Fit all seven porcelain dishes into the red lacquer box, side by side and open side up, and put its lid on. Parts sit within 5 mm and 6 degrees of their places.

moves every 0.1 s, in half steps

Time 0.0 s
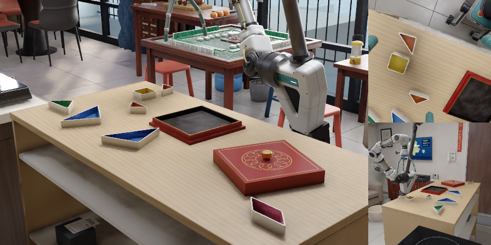C520 R498599762500600500551500414175t500404700i583548700m417548700e555554826

R504498499
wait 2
R502500499e495496504
Re496490506
Re495484509
Re495480509
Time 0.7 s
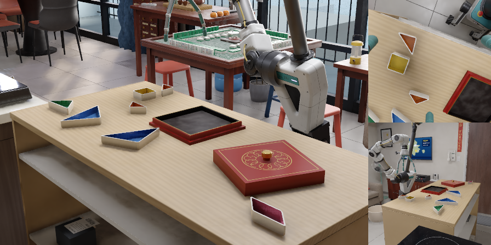C520 R498599763500600500551500414175t500404700i583548700m417548700e555552827

Re495478509
Re496474510
Re496470510
Re496466512
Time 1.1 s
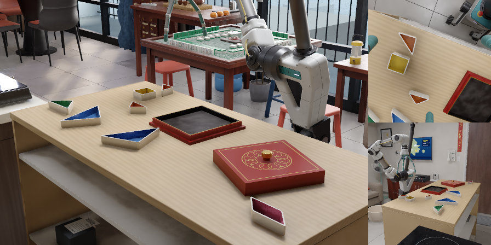C520 R497599762500600500551500414175t500404700i583548700m417548700e555548828

R504500499e494462513
Re494460513
Re494458513
Re494456511
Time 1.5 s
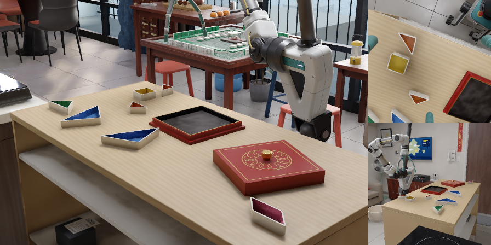C520 R498599762500600500551500414175t500404700i583548700m417548700e555541830

Re494454511
Re494454511
Re492454512
Re492454512
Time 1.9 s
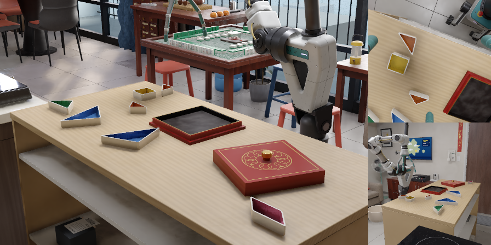C520 R498599762500600500551500414175t500404700i583548700m417548700e555533831

Re491454510
Re491456510
Re491458510
Re488458509
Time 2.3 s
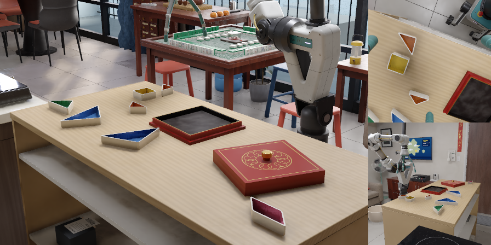C520 R498599762500600500551500414175t500404700i583548700m417548700e554525832

Re488458509
Re488458507
Re488458507
R504496499e488458507
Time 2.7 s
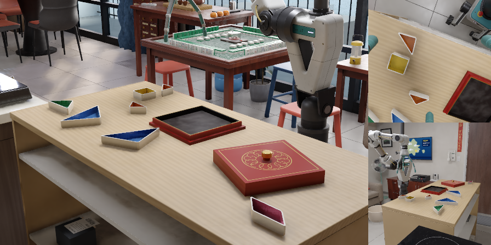C520 R497599762500600500551500414175t500404700i583548700m417548700e553517832

Re486458508
Re485458506
Re485458506
Re485464506
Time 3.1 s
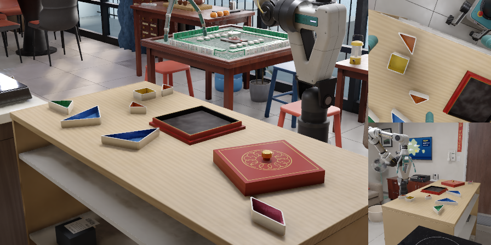C520 R498599762500600500551500414175t500404700i583548700m417548700e551509832

Re487470505
Re489478504
Re491482506
R504494500
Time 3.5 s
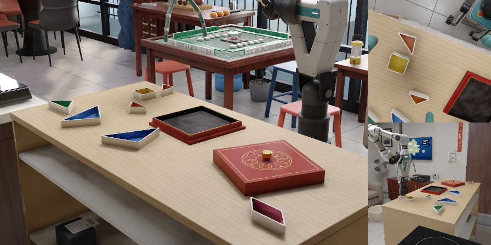C520 R498599762500600500551500414175t500404700i583548700m417548700e549504832

Re494490507
hold
hold
hold
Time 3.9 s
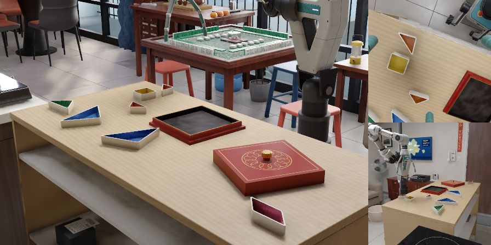C520 R498599763500600500551500414175t500404700i583548700m417548700e548502833

hold
hold
R501496502
R500494511
R496492523499500503500
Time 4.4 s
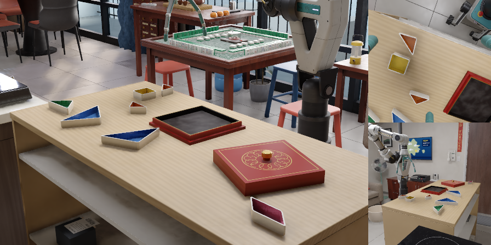C520 R497599763500600500551500414175t500404700i583548700m417548700e548503833

R493492535497502503500
R491490549
R490492560497502503500
R487494570495500504500
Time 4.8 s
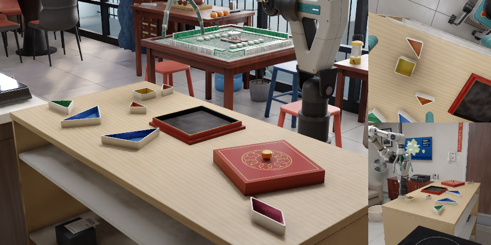C520 R495598771498600498550499414175t500404700i583548700m417548700e551505839

R490498577494500502500e524554577
R492506583494498502500e522566582
R492514583494498500500e522576582
R493524580494496500500e519586581
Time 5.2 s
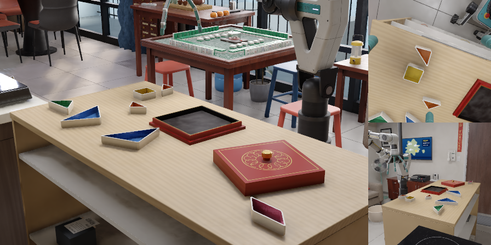C520 R493599785498600494551496414175t500404700i583548700m417548700e556515852

R497532574493492499500e515596576
R499540567493488499500e509604572
R501550556493486499500e502612564
R501558540492482497500e494618554
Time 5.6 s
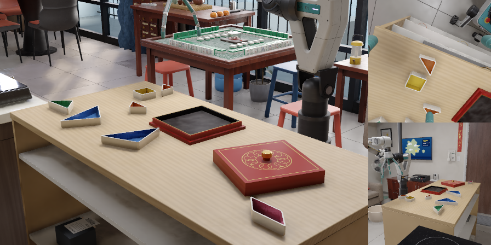C520 R492606795499599488556491418175t500404700i583548700m417548700e558531864

R501564523494478496500e482620542
R499566507496474495500e470618527
R497564493497470497500e460616514
R496562478499468498500e454610503
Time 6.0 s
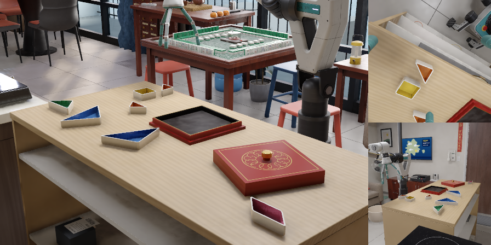C520 R492617797503599485567487427175t500404700i583548700m417548700e554550869

R493556466500464500500e447602491
R490550454503462501500e441590481
R487542447503462503500e437574471
R486534443506462504500
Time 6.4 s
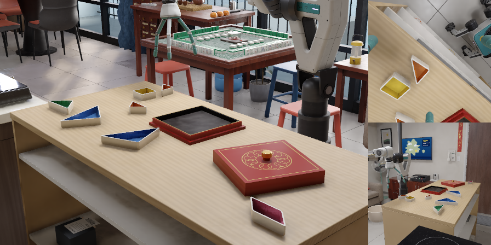C520 R490626790506599487581488443175t500404700i583548700m417548700e545566867

R487526441506462504500
R485518441509464505500
R486510443509466507500
R486504448510470509500e449518458
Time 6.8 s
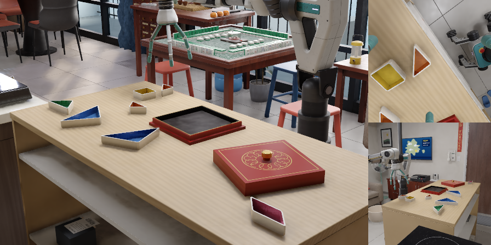C520 R487629781505600492591492460175t500404700i583548700m417548700e534575859

R488500453510472509500e457498463
R488494460510476509500e463490465
R488492466509480507500e468496470
R491492473507484506500e478498478
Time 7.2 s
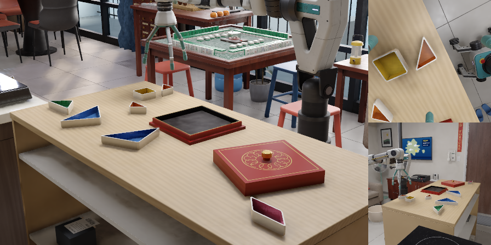C520 R484629775502600498596498472175t500404700i583548700m417548700e526575853

R494494481504488505500e484498483
R499494487503492503500e493496494
hold
hold
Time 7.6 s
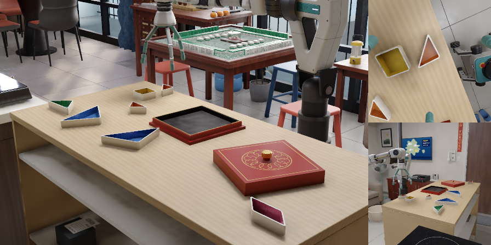C520 R484628773500600500597500477175t500404700i583548700m417548700e524575850

hold
R504498499
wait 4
R506494498
hold
hold
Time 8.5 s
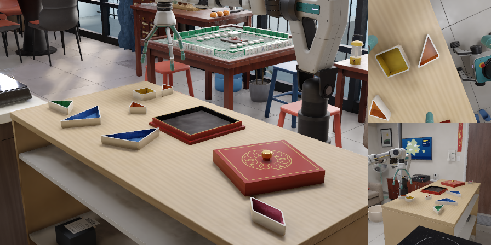C520 R484628773500600500597500477175t500404700i583548700m417548700e524575850

hold
hold
R504516499500494500500t500505500i495497500m505497500
R504534500500486500500t500511500i491495500m509495500
R504548500500478500500t500512500i490494500m510494500
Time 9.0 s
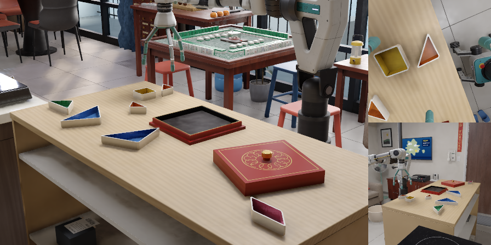C520 R484630773500600500598500479166t500410700i577545700m423545700e524575850

R504550500498474501500t500511500i491495500m509495500
R504552500498474501500t500511500i490495500m510495500
R503554501499476503500t500511500i491495500m509495500
R503554501501482502500t500511500i491494500m509494500
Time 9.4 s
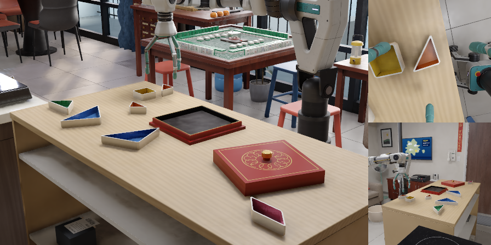C520 R484639773500600500600500493136t500426700i565538700m435538700e526576852

R504550499500486500500t500511500i491494500m509494500
R504536499t500511500i490494500m510494500
Rt500511500i490495500m510495500
Rt500511500i490495500m510495500
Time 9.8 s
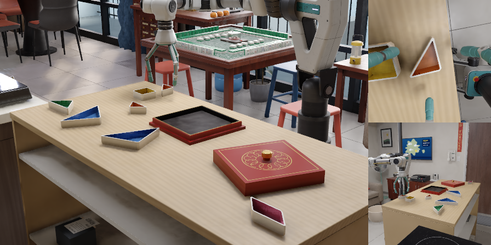C520 R484646773500600500600500499107t500441700i552530700m448530700e526578852

Rt500511500i490494500m510494500
Rt500512500i490494500m510494500
Rt500511500i490494500m510494500
Rt500503499i496498499m504498499
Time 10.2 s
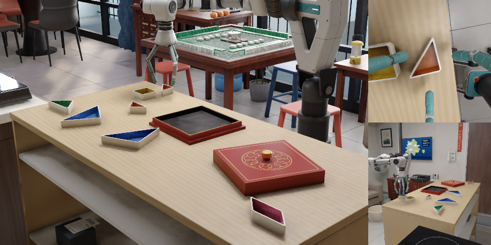C520 R484647773500600500600500500077t500456700i539523700m461523700e526578852

R504502499t500512498i484491497m516491497
R504518499501500502500t500501500i499499500m501499500
R502534499t500505500i494496500m506496500
R501540497t500496501i505503501m495503501
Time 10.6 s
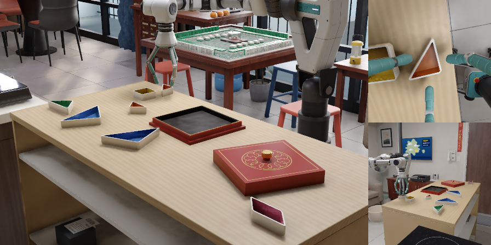C520 R484649774500600500600500500062t500462699i532518699m468518699e526578852

R501534497
hold
R502508499
hold
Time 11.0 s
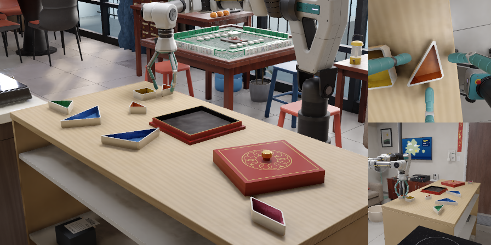C520 R484654773500600500600500500068t500460700i535520699m465520699e526579852

hold
hold
Rt500505500i496498500m504498500
Rt500510500i492495500m508495500
Rt500512500i490494500m510494500
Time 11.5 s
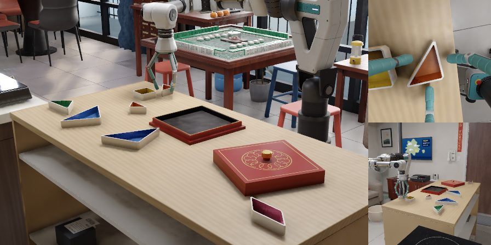C520 R484654773500600500600500500058t500465700i531518699m469518699e526579852

Rt500512500i490494500m510494500
Rt500512500i490494500m510494500
Rt500511500i490494500m510494500
R504498499t500505498i494497498m506497498
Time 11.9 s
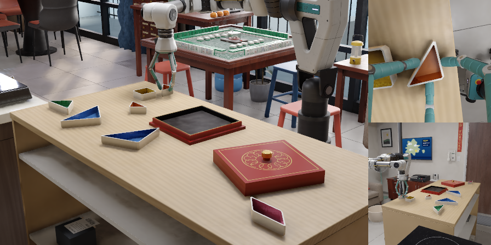C520 R484654773500600500600500500038t500477701i522513700m478513700e526579852

Rt500521492i474484489m526484489
Rt500536484i456474476m544474476
Rt500543480i449470470m551470470
R504484499t500541481m550469471
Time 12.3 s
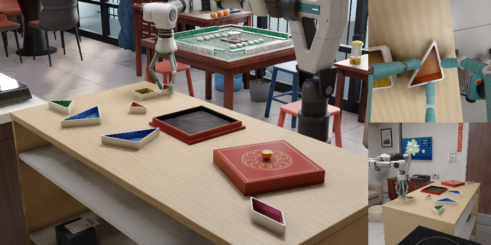C520 R484654773500600500600500500034t500479698i520514699m480514699e526579852

R504452494t500540482i450468471
R507420475500498500500t500539483
R517404435500490500500
R528414392502480499500
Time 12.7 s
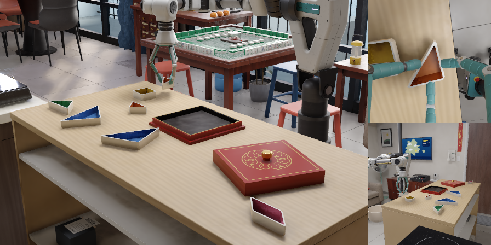C520 R485645770500600500600500501034t500479698i520514699m480514699e524578850

R535442355502474499500e421514394
R540470335502468499500e417516374
R542488326500466500500e422516359
R544496325500462500500e431516353
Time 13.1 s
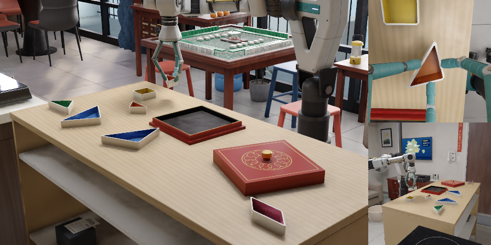C520 R490638746500600501598500517034t500479698i520514699m480514699e510581830

R544496323498462501500i451467470m549467470
R544498323499462503500
R544496323498462501500
R545496322500462500500
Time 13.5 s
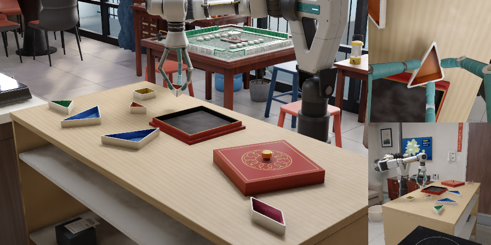C520 R497638717500600500593500538034t500478698i520513699m480513699e501583803

R544496323500464500500
R543498328498468501500
R541500339498472501500
R537506360499480503500
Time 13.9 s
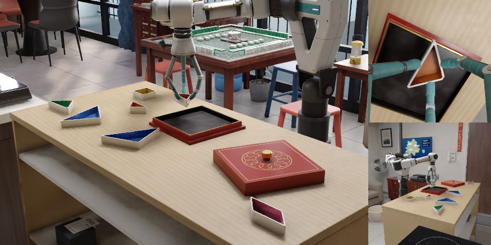C520 R503638689500600501584499555034t500478698i520513699m480513699e500583775

R529514394499488503500
R519518430498494501500
R511514463
hold
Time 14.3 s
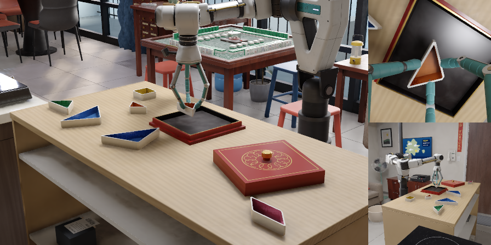C520 R506640674500600501580499559034t500478698i520513699m480513699e502583762

hold
hold
hold
R502516499
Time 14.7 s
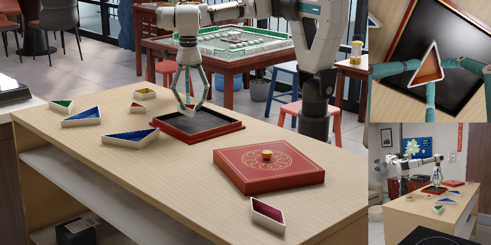C520 R507641674500600500580500559034t500478698i520513699m480513699e503583761

R502534499502498499500i451467470m548466470
R502546499
R502544499
R502534499
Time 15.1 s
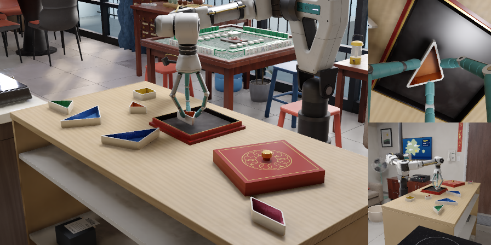C520 R506648674501600501580499560034t500478698i520513699m479512699e503586761

R502526499
R502518499
R502512499
R504506499
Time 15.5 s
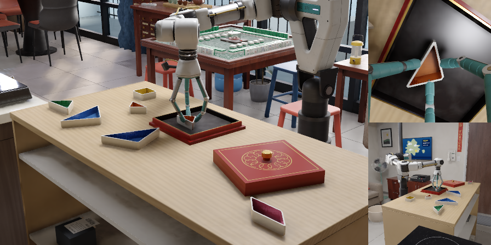C520 R506651674501600501580499560034t500478698i520513699m479512699e503588761

hold
hold
Rt500540484i452467471
hold
hold
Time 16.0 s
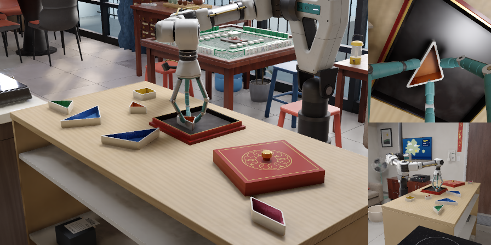C520 R506652674501600501580499560034t500477698i520512699m479512698e503588761

R503498501502500499500t500521494i474482489m526482489
R503496501t500501500i499500500m500500501
Rt500499500i500501500m499500500
R502494499t500499500i501501500m499501500
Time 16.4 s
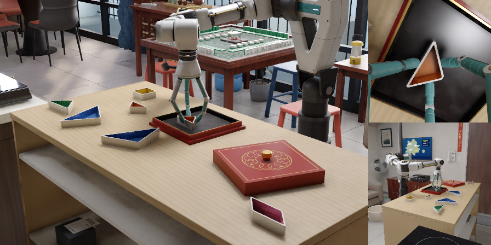C520 R506652674501600502580498560039t500475699i522514699m477513699e503588761

Rt500499499m499500499
R504494499t500498500i502501500m499501500
R504494499t500497500i503501500m497501500
R502494499t500498500m498501500
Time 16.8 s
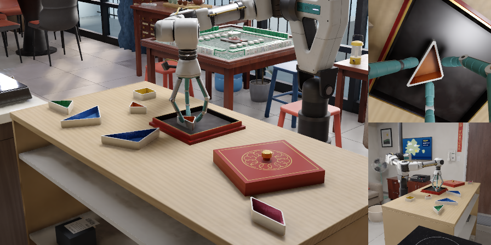C520 R506651674501600502580498560044t500472698i525515699m475514699e503588761

Rt500498500i502501500m498501500
R502496499t500498501i502501500
Rt500498501m499501500
hold
Rt500499500
hold
R496482506500504500500
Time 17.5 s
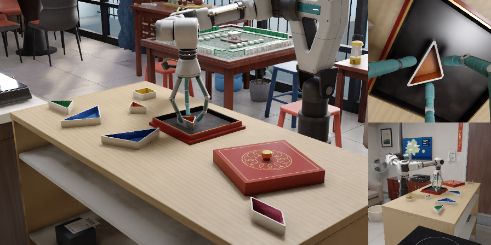C520 R506651674501600502580498560049t500469699i527516699m473516699e503588761

R483452517500508500500
R456438541499524503500
R423446572499542503500
R395466598501562502500
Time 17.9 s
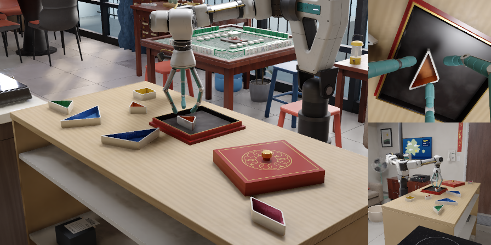C520 R500643679500600501586499551049t500469699i527516699m473516699e502584766

R379482611500576500500
R374492615500584500500
R374496615499588503500
R376498614499586503500
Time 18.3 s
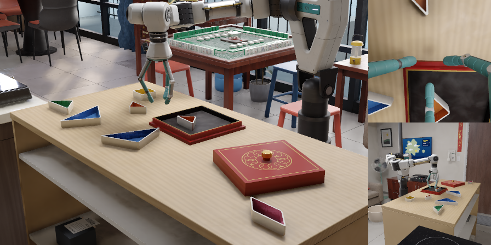C520 R480642697501600501600499509049t500469699i527516699m473516699e500583782

R379502611499578503500
R395512598501562502500
R419526578501544502500
R449530550501526502500
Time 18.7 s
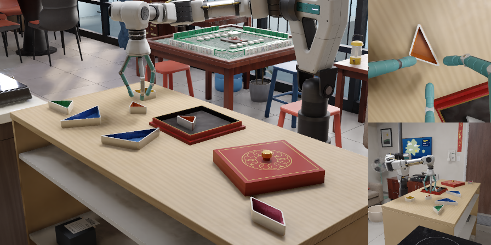C520 R461643714501600500596499471049t500469699i527516699m473516699e500583793

R474522526
hold
hold
hold
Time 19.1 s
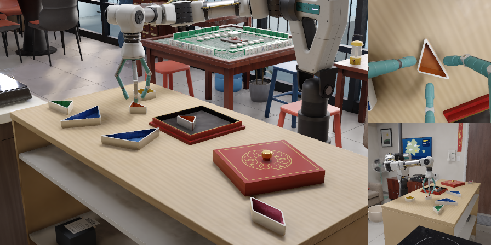C520 R458647717500600500594500466049t500469699i527516699m473516699e500584795

hold
R504516499
R505532496
R505542496
R505538496
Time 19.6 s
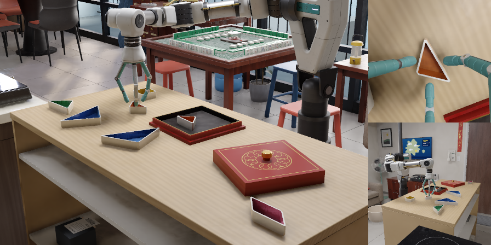C520 R458651717500600500594500466049t500469699i527516699m473516699e500586795

R504524499
hold
hold
hold
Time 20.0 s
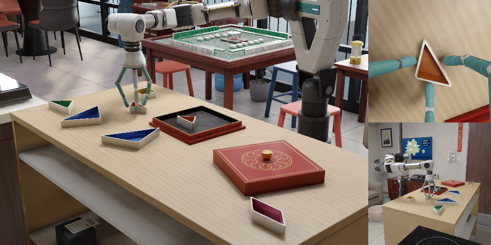C520 R458654717500600500594500466049t500469699i527516699m473516699e501587795

hold
Rt500505500i496497500m504497500
Rt500511500i491494500m509495500
Rt500511500i490494500m510494500
Rt500498500i495497500m505497500
